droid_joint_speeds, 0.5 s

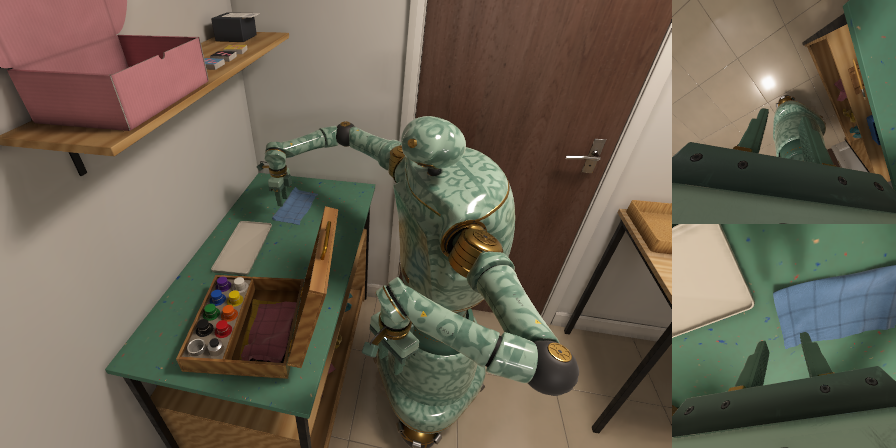R joints 103 69 -95 87 -124 106 12, 513 -469 890, -2 -2 -100, -47 -88 2, 43. L joints 120 90 -99 136 137 -119 107, 344 369 948, 0 0 -100, 37 -93 0, 41. Torso joints 239. Base. Camera 566 866 1750, -16 -78 -60, -98 22 -2

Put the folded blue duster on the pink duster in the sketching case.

[-0.21, -0.06, -0.02, -0.05, -0.03, -0.21, 0.16, 0.61, 0.00, 0.00, 0.00, 0.00, 0.00, 0.00, 0.00, 0.62, 0.000, 0.000, 0.000, 0.000]
